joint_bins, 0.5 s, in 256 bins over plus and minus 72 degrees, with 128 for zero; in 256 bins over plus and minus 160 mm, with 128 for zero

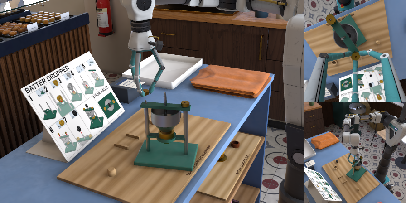R joints 92 17 -86 82 -89 95 -165, 519 50 258, 0 0 -100, 64 77 -1, 22, tips 0 -16 199, 16 9 199, -15 9 199. Torso joints 476. Base. Camera -232 905 765, 58 -69 -43, -78 -63 -5

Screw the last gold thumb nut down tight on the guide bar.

128 128 128 128 128 127 128 10 128 128 128 128 128 128 128 128 128 128 128 128 128
